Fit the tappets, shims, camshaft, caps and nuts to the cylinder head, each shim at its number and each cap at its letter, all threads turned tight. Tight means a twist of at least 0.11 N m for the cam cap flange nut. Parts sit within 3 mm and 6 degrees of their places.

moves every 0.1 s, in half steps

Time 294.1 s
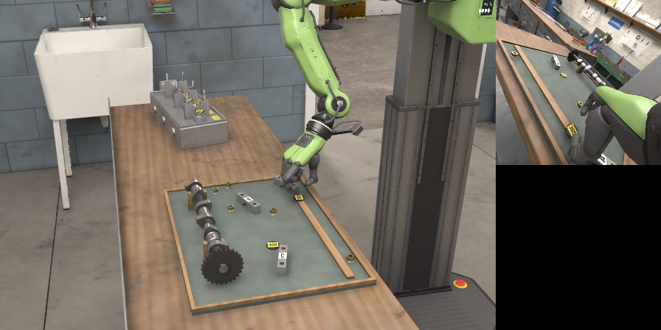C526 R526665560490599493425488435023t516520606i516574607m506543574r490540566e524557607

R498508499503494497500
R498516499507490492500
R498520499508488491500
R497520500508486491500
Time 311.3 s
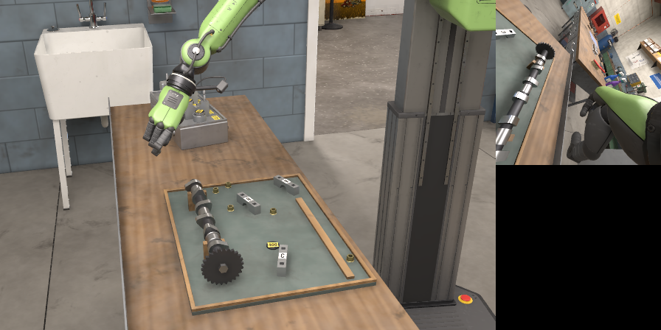C526 R449630537461592507483501402020t517522607i517572607m506544574r490541566e515542598

B514501559
R500498503 B511501550
B509501541
R499498504 B507501531
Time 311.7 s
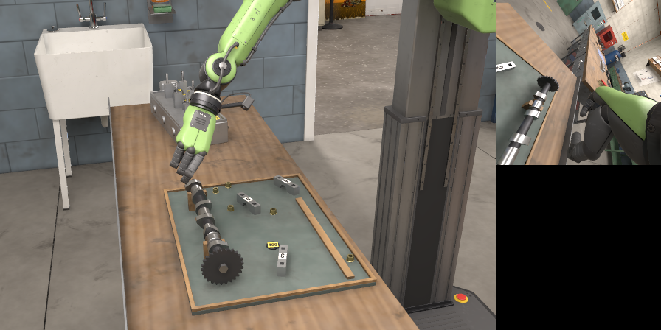C526 R466630506460592502497501400020t517522607i517572607m506544574r490541566e523542574

R498500506 B505501521
R499500504 B502501509
R498500506
hold
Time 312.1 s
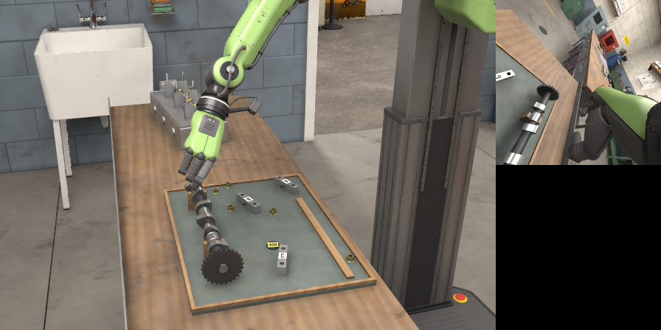C526 R469630502460592501499501400020t517522607i517572607m506544574r490541566e525542569

hold
hold
hold
R501498498 B500500500
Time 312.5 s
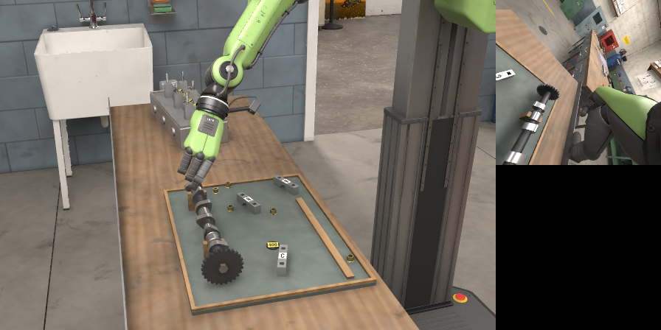C526 R468630502460592501499501400020t517522607i517572607m506544574r490541566e525542569

R500492500e500492500
R500488503e500488500
R502490501
hold
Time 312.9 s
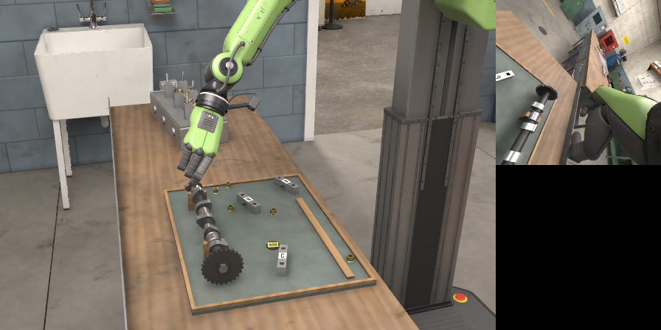C526 R468628502460592501499501400020t517522607i517572607m506544574r490541566e525541569

hold
hold
hold
R529524509501500490500t500498500i500502500
R559548517501502480500
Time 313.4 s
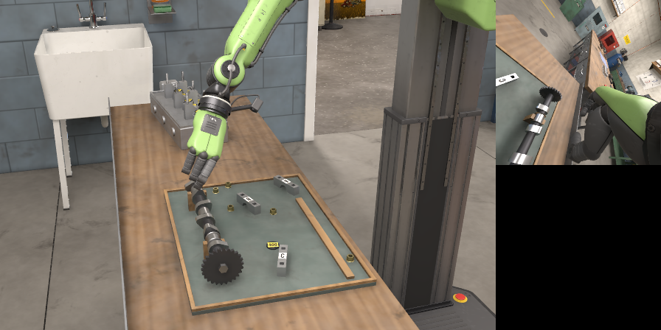C526 R472632503465594501499501400022t517522607i517572607m506544574r490541566e525541570

R575556520500502476500
R579552518498502475500
R581548519499502473500
R582544518501500474500
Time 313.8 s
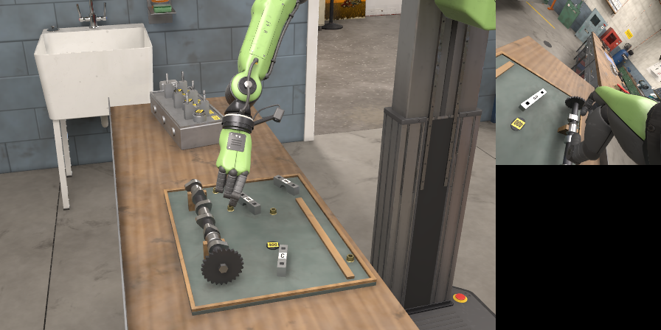C526 R490643507483598501498501400023t517521607i517573607m506544574r490541566e524544574

R585540515501500474500
R585536515501500474500
R570526513500500479500
R552516510499500486500
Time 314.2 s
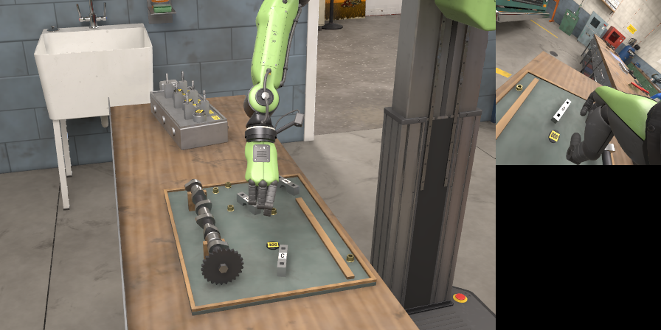C526 R506650510499600502498501400023t517521607i517574607m506544574r490541566e523546578

R527508505499500492500
R509502502
hold
R500498500
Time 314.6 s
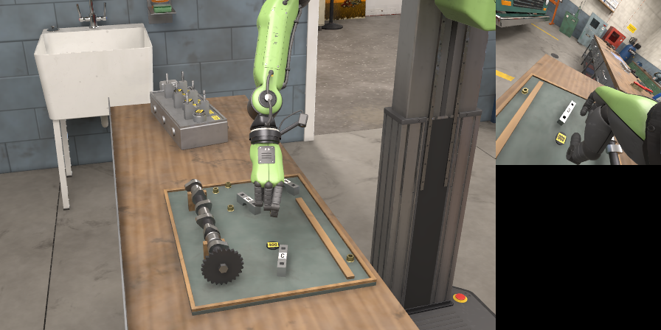C526 R508650510501600501498501400023t517521607i517574607m506544574r490541566e523547579

hold
R502508501e500508500
R502524501e500524500
R500542500e500540503
R498552499e499548504
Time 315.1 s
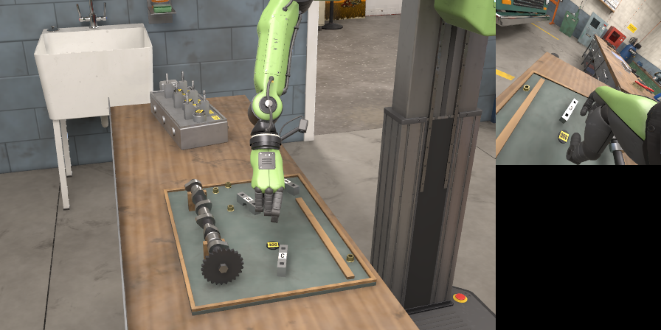C526 R509655511501600501498501400023t517521607i517574607m506544574r490541566e523552579

R500556497e499550504
R500550497e500546503
R500540497e501540493
R498522499e501522493
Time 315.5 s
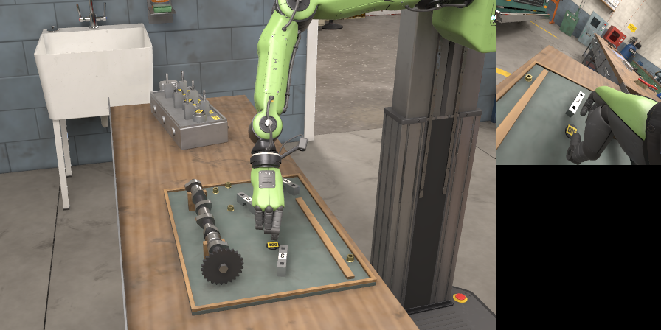C526 R509665511501600501498501400023t517521607i517574607m506544574r490541566e523562579

hold
hold
hold
hold
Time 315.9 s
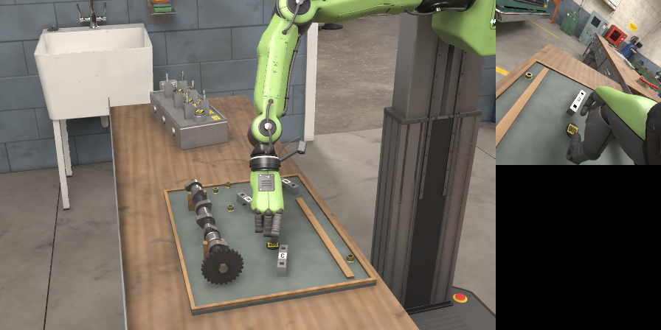C526 R509666511501600502498502400023t517521607i517574607m506544574r490541566e523563579

hold
R501508498e501506498
R501520498e501518498
R500530500e501528498
